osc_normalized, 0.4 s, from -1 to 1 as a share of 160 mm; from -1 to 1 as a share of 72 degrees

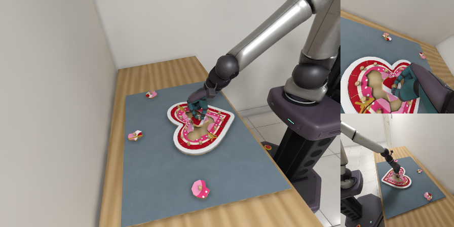R 508 -7 75, -8 9 -99, 80 -59 -11, 1, tips 15 34 125, 16 57 126, 7 44 65, -10 42 57, -22 41 52. Base. Camera 673 514 561, -7 -76 -64, -98 18 -11

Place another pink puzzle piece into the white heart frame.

[-0.126, -0.083, -0.084, -0.002, 0.009, -0.062, 0.99, 0.000, 0.000, 0.000, 0.000, 0.000, 0.000, 0.000, 0.000, 0.000, 0.000, 0.000, 0.000, 0.000, 0.000, 0.000, 0.000, 0.000, 0.000]
